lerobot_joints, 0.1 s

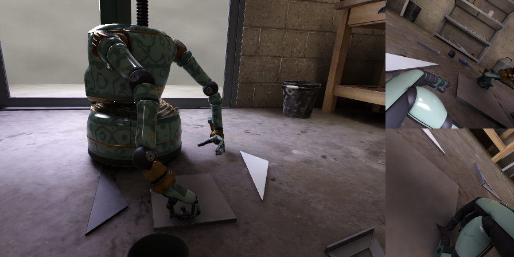R joints 70 10 -32 46 -63 47 57, 452 -277 13, 0 0 -100, 88 48 0, 4, tips 15 26 90, 16 49 91, 5 36 58. L joints 49 19 5 46 -84 89 89, 306 111 58, -22 -96 -20, -97 22 0, 81, tips 13 10 103, 18 -89 104, 3 -89 105. Torso joints 8. Camera 739 -711 419, -51 81 -29, 84 54 4
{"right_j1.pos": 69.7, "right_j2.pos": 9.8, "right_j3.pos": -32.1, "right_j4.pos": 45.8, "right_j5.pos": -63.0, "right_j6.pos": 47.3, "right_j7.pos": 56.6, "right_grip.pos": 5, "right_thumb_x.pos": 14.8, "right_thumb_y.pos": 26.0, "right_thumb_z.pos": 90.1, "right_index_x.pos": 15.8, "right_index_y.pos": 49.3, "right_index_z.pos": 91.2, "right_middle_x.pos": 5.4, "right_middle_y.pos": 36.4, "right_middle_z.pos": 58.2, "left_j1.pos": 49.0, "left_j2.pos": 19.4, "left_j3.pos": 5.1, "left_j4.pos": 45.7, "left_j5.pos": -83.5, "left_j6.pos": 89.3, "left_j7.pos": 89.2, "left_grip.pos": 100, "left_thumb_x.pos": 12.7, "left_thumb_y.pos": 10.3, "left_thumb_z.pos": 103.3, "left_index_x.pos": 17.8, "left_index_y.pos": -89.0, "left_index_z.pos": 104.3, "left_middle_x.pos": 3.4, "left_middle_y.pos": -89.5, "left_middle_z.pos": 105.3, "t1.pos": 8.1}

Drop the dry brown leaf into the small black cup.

{"right_j1.pos": 73.1, "right_j2.pos": 8.8, "right_j3.pos": -32.2, "right_j4.pos": 51.2, "right_j5.pos": -62.5, "right_j6.pos": 48.5, "right_j7.pos": 54.3, "right_grip.pos": 0, "right_thumb_x.pos": 15.1, "right_thumb_y.pos": 28.1, "right_thumb_z.pos": 89.5, "right_index_x.pos": 16.2, "right_index_y.pos": 46.3, "right_index_z.pos": 89.9, "right_middle_x.pos": 5.4, "right_middle_y.pos": 36.4, "right_middle_z.pos": 56.1, "left_j1.pos": 49.0, "left_j2.pos": 19.5, "left_j3.pos": 5.1, "left_j4.pos": 45.7, "left_j5.pos": -83.5, "left_j6.pos": 89.3, "left_j7.pos": 89.2, "left_grip.pos": 100, "left_thumb_x.pos": 12.7, "left_thumb_y.pos": 10.2, "left_thumb_z.pos": 103.3, "left_index_x.pos": 17.8, "left_index_y.pos": -89.0, "left_index_z.pos": 104.3, "left_middle_x.pos": 3.4, "left_middle_y.pos": -89.4, "left_middle_z.pos": 105.3, "t1.pos": 8.2}
